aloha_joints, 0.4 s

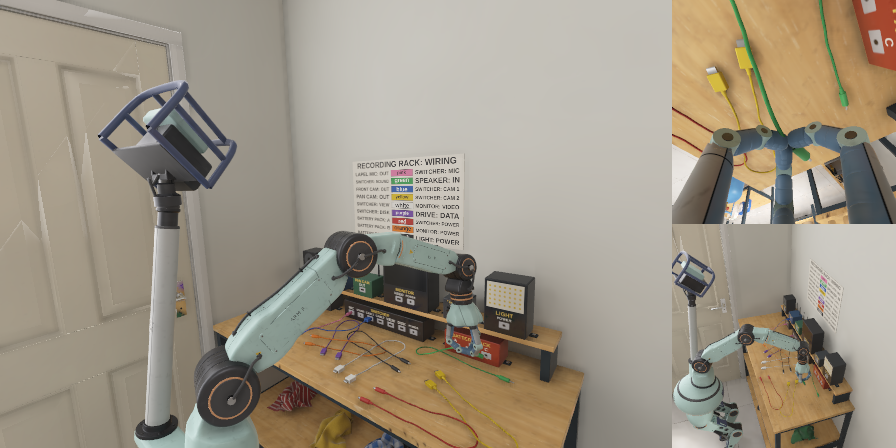R joints 21 39 63 -5 68 46, 557 -259 103, -3 -14 -99, 42 -90 12, 0, tips 0 -4 132, 10 7 132, -7 4 131. Torso joints 233. Base. Camera -331 -606 628, 72 68 -15, 68 -73 -5
[0.375, 0.679, 1.098, -0.091, 1.186, 0.801, 0.00, 0.000, -0.004, 0.132, 0.010, 0.007, 0.132, -0.007, 0.004, 0.131, 0.233, 0.000, 0.000, 0.000]

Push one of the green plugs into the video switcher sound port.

[0.315, 0.378, 1.357, -0.108, 1.203, 0.676, 0.00, 0.000, 0.008, 0.122, -0.006, -0.003, 0.119, 0.008, -0.004, 0.119, 0.233, 0.000, 0.000, 0.000]
